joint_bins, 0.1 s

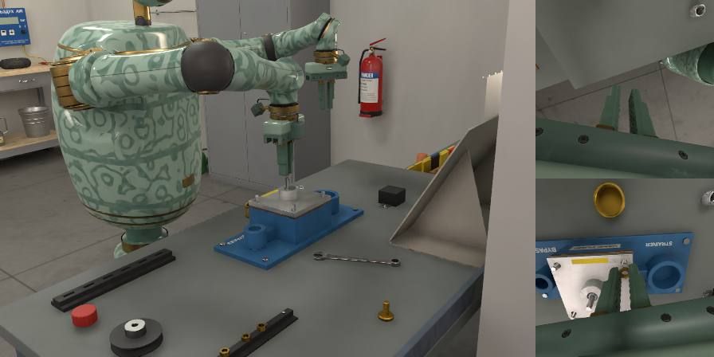R joints 105 14 -102 103 -113 94 -110, 416 -8 128, 0 0 -100, 19 98 0, 12. L joints 93 72 -73 114 140 -128 34, 418 361 212, 0 0 -100, -80 -59 0, 13. Torso joints 330. Base. Camera 799 -1126 491, -34 89 -31, 94 35 -4

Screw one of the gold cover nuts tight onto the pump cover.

127 128 127 127 127 127 128 0 128 128 128 128 128 128 128 30 128 128 128 128
